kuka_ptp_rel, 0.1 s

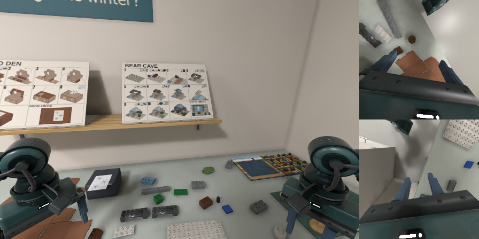R joints 117 71 -107 124 -78 92 -77, 357 -289 156, -1 0 -100, 77 63 -1, 45. L joints 102 72 -91 124 -81 96 -76, 360 290 152, 0 0 -100, -78 62 0, 110. Torso joints 305. Base. Head 0 16. Camera 123 0 501, 96 0 -27, 0 -100 0

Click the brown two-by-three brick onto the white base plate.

R: PTP_REL {A1 -0.01, A2 0.04, A3 -0.01, A4 -0.01, A5 -0.01, A6 -0.01, A7 -0.05}
SET_base({forward 19.1, left -8.6, turn_left 1.83})
